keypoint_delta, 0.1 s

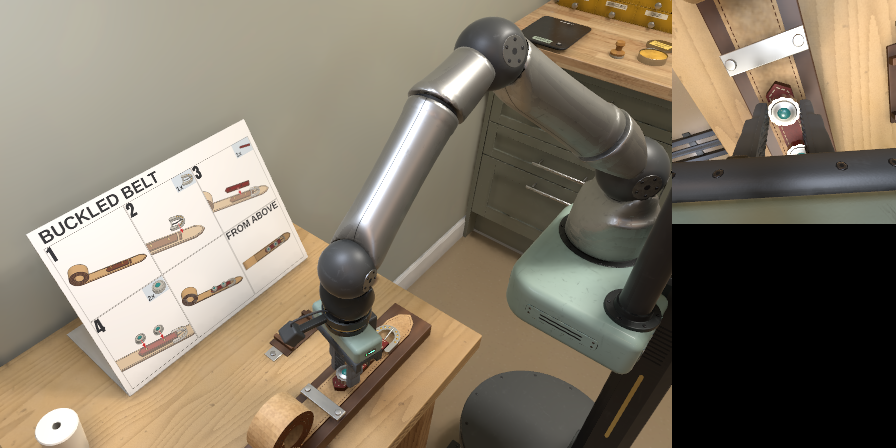R 14 758 528, 0 100 0, -58 0 82, 29. Camera 818, 0 66 75, 100 0 0

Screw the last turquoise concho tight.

R500500500475500520524500480
